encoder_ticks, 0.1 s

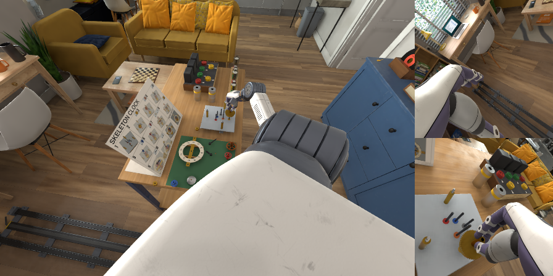R joints -7 32 43 82 44 -62 -25, 399 -653 124, 4 -2 -100, 95 -31 4, 3, tips 15 36 124, 24 54 126, 6 55 125, -10 43 56, -22 42 50. L joints 95 43 -68 113 68 -97 64, 540 151 523, 0 0 -100, -100 0 0, 96, tips 15 12 123, 21 -106 124, 4 -106 125, -13 -107 122, -28 -104 102. Torso joints 867. Base. Head -52 55. Camera 95 -57 768, 36 -45 -82, -78 -62 0
1970,2411,2533,2978,2548,1345,1761,3,15,36,124,24,54,126,6,55,125,-10,43,56,-22,42,50,3124,2537,1274,3331,2823,939,2774,96,15,12,123,21,-106,124,4,-106,125,-13,-107,122,-28,-104,102,867,0,0,2048,1461,2673

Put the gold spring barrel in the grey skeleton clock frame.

1972,2407,2528,2963,2549,1360,1751,0,16,46,121,22,48,124,6,51,123,-10,43,56,-21,41,51,3124,2537,1274,3331,2823,939,2774,96,15,12,123,21,-106,124,4,-106,125,-13,-107,122,-28,-104,102,867,0,0,2048,1461,2673
